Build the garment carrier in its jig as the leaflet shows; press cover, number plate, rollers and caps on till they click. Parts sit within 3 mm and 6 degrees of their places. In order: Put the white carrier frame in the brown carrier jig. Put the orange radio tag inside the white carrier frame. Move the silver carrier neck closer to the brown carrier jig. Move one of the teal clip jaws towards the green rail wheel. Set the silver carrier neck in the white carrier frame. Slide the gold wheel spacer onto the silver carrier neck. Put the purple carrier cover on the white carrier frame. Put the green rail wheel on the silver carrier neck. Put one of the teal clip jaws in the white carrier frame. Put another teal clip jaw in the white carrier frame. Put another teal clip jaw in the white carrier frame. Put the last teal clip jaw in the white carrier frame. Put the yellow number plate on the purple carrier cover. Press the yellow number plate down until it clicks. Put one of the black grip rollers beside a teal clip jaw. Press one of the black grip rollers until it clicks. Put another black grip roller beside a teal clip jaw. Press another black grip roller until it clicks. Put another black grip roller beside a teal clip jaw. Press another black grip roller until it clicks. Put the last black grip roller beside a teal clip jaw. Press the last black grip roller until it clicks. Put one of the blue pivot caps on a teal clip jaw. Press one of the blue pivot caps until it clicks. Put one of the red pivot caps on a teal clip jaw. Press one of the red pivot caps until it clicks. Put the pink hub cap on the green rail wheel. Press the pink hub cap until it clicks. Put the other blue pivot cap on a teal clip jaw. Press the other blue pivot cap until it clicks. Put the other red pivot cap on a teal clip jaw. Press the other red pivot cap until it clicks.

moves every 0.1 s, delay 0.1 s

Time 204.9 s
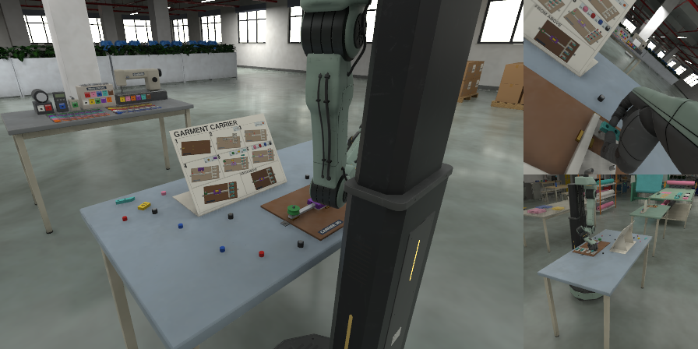C524 R571631539497600507439493579002t522540628i524568631m508554576r487551567e547599447

R500505500
R500506500
R500506500
R500505500501500499500
R500504500
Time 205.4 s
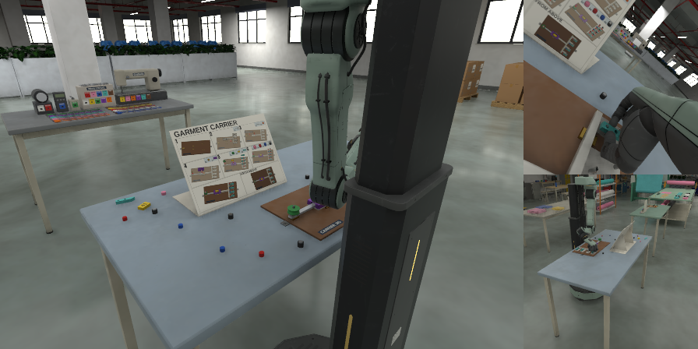C524 R571634540497600507440493579002t522540628i524568631m508554576r487551567e547600447

R500503499500500500500
hold
hold
Rt501504499
R500500500t500502500i500498499
Rt500499500i500501500
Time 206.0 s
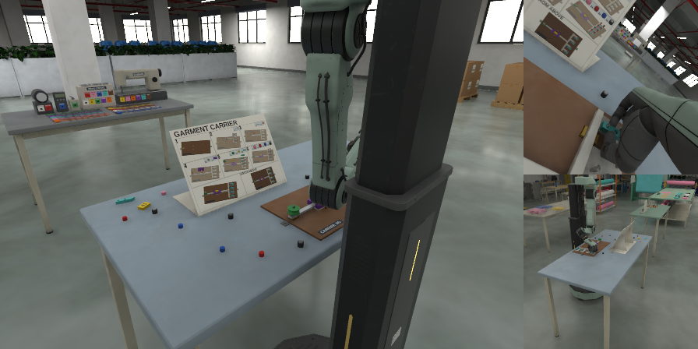C524 R571635539498600508439492579002t522540628i524568631m508554576r487551567e546600446

hold
Ri500501500
Rt500499500i500501500
Rt500497500i499503500
R499498500t500493500i499508500m500499503r500499503
R499486500t500495500m500500507r500498507
R499471500t500498500m500500507r500497508
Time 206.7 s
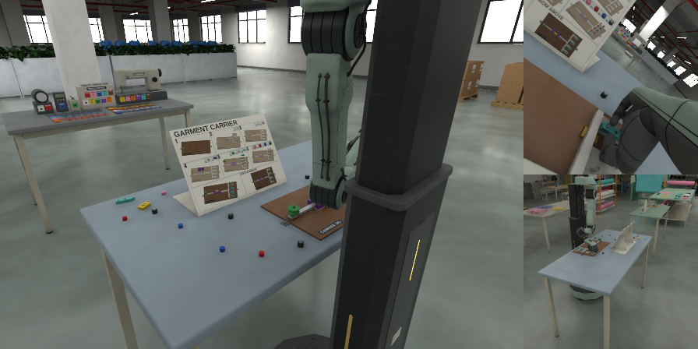C524 R571634539497600507439493579010t522534628i524575631m508553577r487551569e546600446

R494455501500501500500t500502501i500501500m500500507r500498508
R484445503500504500500m500500507r500499506
R469449505500507500500t500502500m500499506
R455460505500510501500
R448474505500511501500
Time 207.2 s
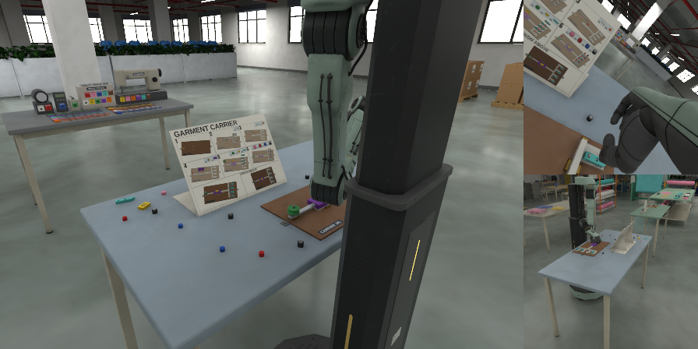C524 R561609541499600508446492584011t522535629i523578631m508552589r487548579e547599450

R447485504500511501500
R448492501501510501500
R451497497501509501500
R453499494501509501500
R455499489500508501500r500500501
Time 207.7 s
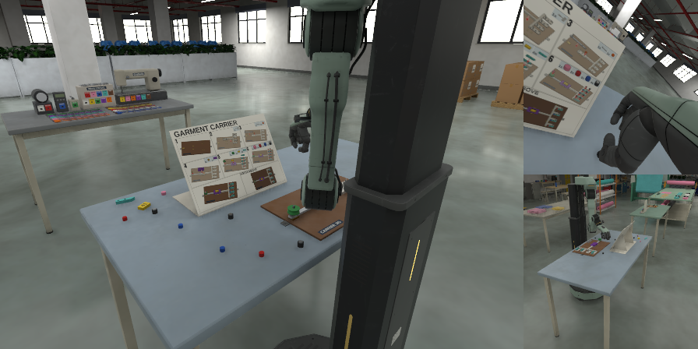C524 R533603541500600508464492593010t522535629i523578631m508552589r487548579e539600444

R458500485500506501500
R460500483501506501500
R462500480501505501500
R464501476500504501500
R465501475500503501500
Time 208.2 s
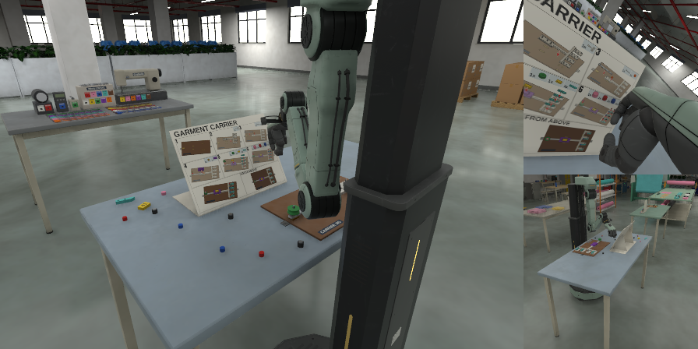C524 R510603532501600509476491597010t522536629i523578631m508552589r487548580e537601433

R467500473500503501500
R470500471499502501500
R471500471499501501500
R472501470499501501500
R472500470499501501500
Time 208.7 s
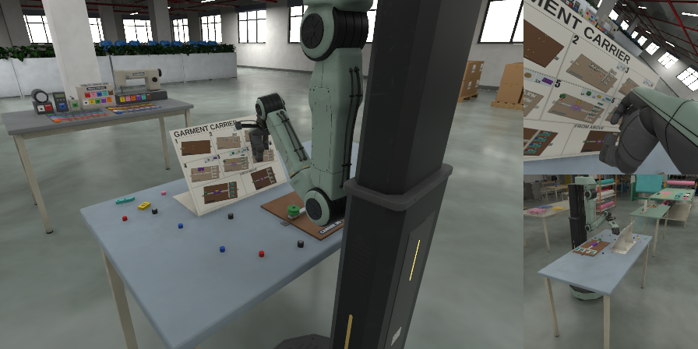C524 R493603516500600509481491598010t522536629i523577631m508552589r487548580e541601426

R472500469
R473500469
R473501469
R473501469
R471501468
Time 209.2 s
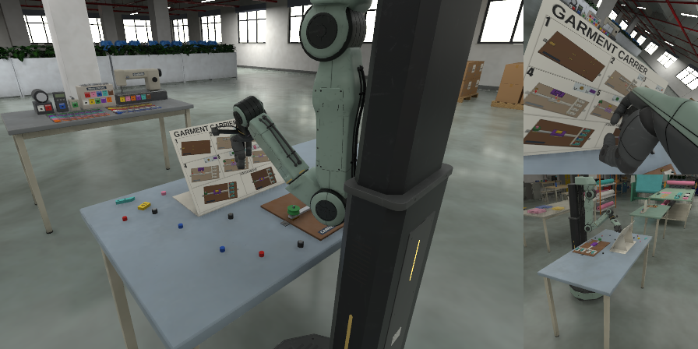C524 R477603499500600510482491598010t522536629i523577631m508552589r487548580e545600427

R470500467499499501500
R467500466499498501500
R462501465498498500500
R455501463498497500500
R448500466499496500500
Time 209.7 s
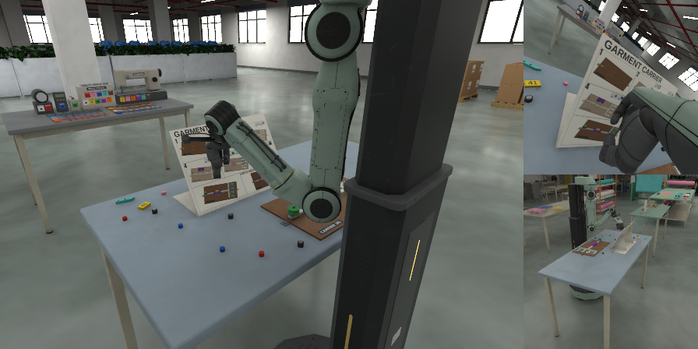C524 R459603479499600509480491598010t522536629i523577631m508552589r487548580e539601433

R443500471499496500500
R439500481498495500500
R436500492498495501500
R436500505499495501500
R437500515499495501500
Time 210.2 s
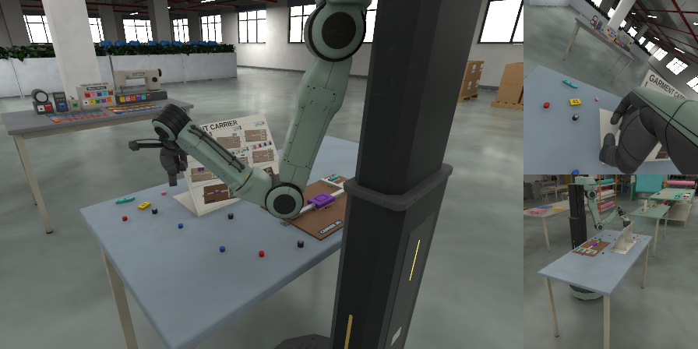C524 R426603468498600508473491596010t522536629i523577631m508552589r487548580e513598434

R439501523499496501500
R441502529499496501500
R444506535499496501500
R447511538500497501500
R453518536500497502500
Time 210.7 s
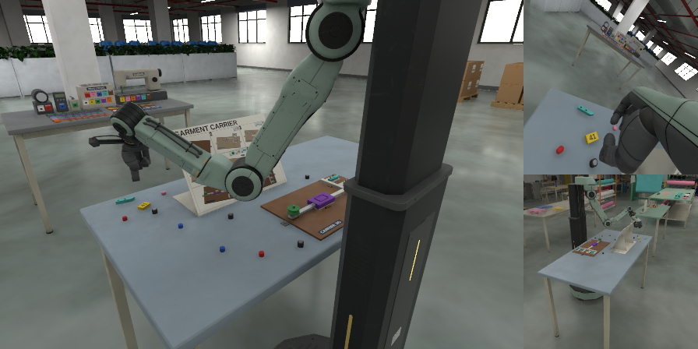C524 R393605482499600507466493594010t522536629i523577631m508552589r487548580e488588439

R460523533500497502500
R467529530
R473537525500499502500
R479543520500499501500
R488540514500499501500
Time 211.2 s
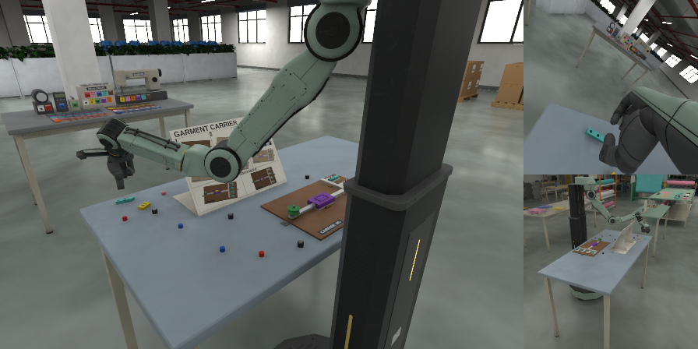C524 R374622496499600506463494593010t522536629i523577631m508552589r487548580e474578447

R496533508
R500518504
hold
R501500502
hold
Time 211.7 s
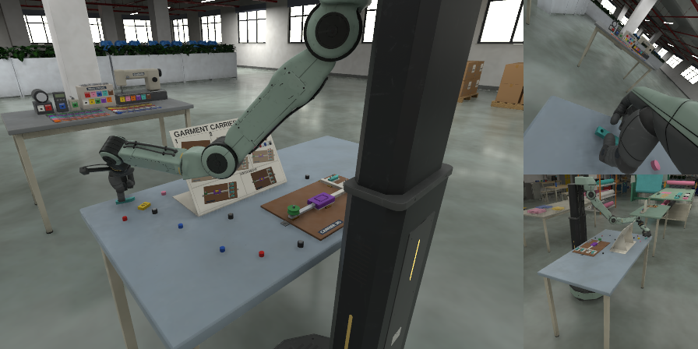C524 R372633499498600506462493592010t522536629i523577631m508552589r487548580e472576449

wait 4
R500500501
hold
hold
hold
R501507499
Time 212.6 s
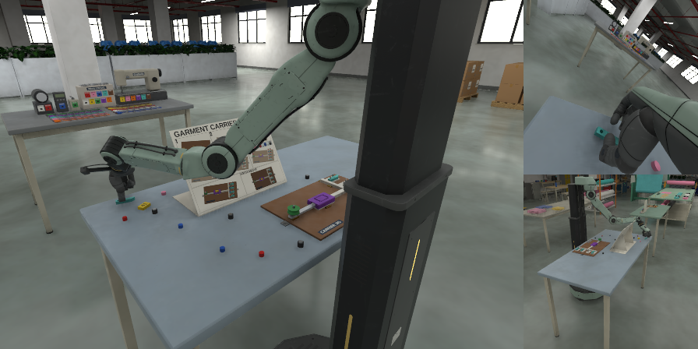C524 R372633499497600506462493592010t522536629i523577631m508552589r487548580e472576449

R501513499
R500513499
R500508500
R500504500
hold
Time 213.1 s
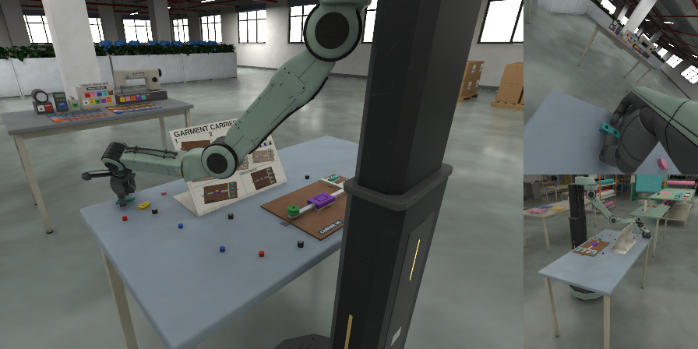C524 R372638499498600506462493592010t522536629i523577631m508552589r487548580e472576449

hold
R500500500t500501501i500498500
Rt500504501i500495500
Rt500504500
Ri501495500
Rt500502500i501494500
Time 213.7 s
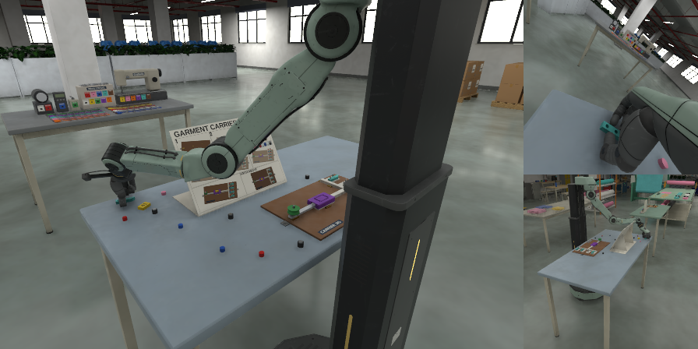C524 R372638499497600506462493592005t522539629i524574631m508552589r487548580e472576449

hold
Rt500497500i500499499
Rt500500499i500498498m500500499r500500499
Rt501503497i501497497m500500497r500500496
Rt501505498i501496498m500500496
